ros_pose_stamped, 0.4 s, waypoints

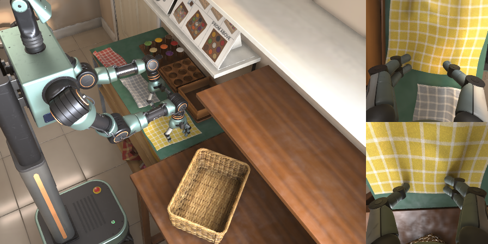R 545 -131 17, 1 0 -100, 100 -1 1, 69, tips 0 -44 146, 12 43 147, -12 42 146. L 564 68 47, 6 -35 -94, -100 0 -6, 64, tips 0 41 145, 12 -40 146, -12 -40 147. Base. Camera -60 -1137 1484, 35 55 -76, 86 -51 3
right_pose: {position: {x: 0.5451, y: -0.1310, z: 0.0169}, orientation: {x: 0.709, y: 0.705, z: 0.004, w: 0.004}}
right_gripper: {position: 0.0695}
right_thumb: {thumb_x: 0.0000, thumb_y: -0.0444, thumb_z: 0.1456}
right_index: {index_x: 0.0115, index_y: 0.0427, index_z: 0.1467}
right_middle: {middle_x: -0.0115, middle_y: 0.0416, middle_z: 0.1464}
left_pose: {position: {x: 0.5638, y: 0.0678, z: 0.0471}, orientation: {x: 0.691, y: -0.700, z: 0.146, w: 0.103}}
left_gripper: {position: 0.0643}
left_thumb: {thumb_x: 0.0000, thumb_y: 0.0414, thumb_z: 0.1450}
left_index: {index_x: 0.0115, index_y: -0.0400, index_z: 0.1464}
left_middle: {middle_x: -0.0115, middle_y: -0.0400, middle_z: 0.1467}
base: {forward: 0.0000, left: 0.0000, turn_left: 0.000}

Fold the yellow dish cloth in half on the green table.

right_pose: {position: {x: 0.5439, y: -0.1306, z: 0.0126}, orientation: {x: 0.709, y: 0.705, z: 0.004, w: 0.005}}
right_gripper: {position: 0.0590}
right_thumb: {thumb_x: 0.0000, thumb_y: -0.0353, thumb_z: 0.1449}
right_index: {index_x: 0.0115, index_y: 0.0363, index_z: 0.1466}
right_middle: {middle_x: -0.0115, middle_y: 0.0354, middle_z: 0.1463}
left_pose: {position: {x: 0.5640, y: 0.0679, z: 0.0472}, orientation: {x: 0.691, y: -0.700, z: 0.146, w: 0.103}}
left_gripper: {position: 0.0649}
left_thumb: {thumb_x: 0.0000, thumb_y: 0.0417, thumb_z: 0.1450}
left_index: {index_x: 0.0115, index_y: -0.0404, index_z: 0.1464}
left_middle: {middle_x: -0.0115, middle_y: -0.0404, middle_z: 0.1467}
